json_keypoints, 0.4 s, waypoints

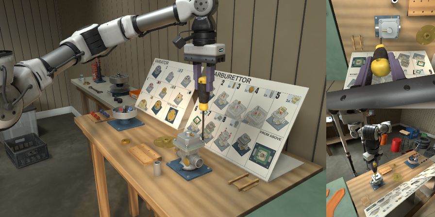R 774 -25 279, 2 0 -100, -31 95 0, 31. Base. Camera 341 -644 462, 41 85 -32, 90 -44 -3
{"arm": {"points": [772.3, -25.3, 398.6, 781.9, -49.3, 278.7, 766.3, -0.7, 278.6]}, "base": [0.0, 0.0, 0.000]}

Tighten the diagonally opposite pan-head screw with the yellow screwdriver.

{"arm": {"points": [772.3, -25.4, 397.7, 764.5, -43.3, 277.5, 783.8, -6.3, 278.0]}, "base": [0.3, -0.4, 0.000]}
